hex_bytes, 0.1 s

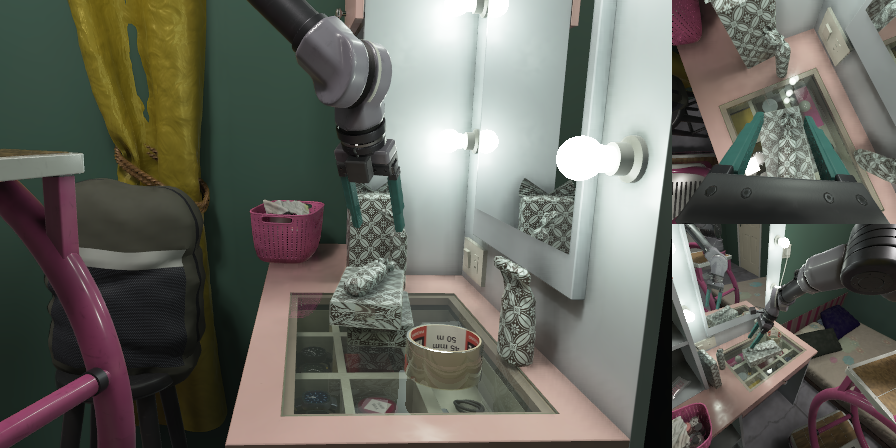R 69 151 855, 20 88 44, 91 0 -42, 59. Camera 303, 0 18 98, 100 -2 0

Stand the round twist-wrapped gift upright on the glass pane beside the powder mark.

8E27D887A7F682A80343A
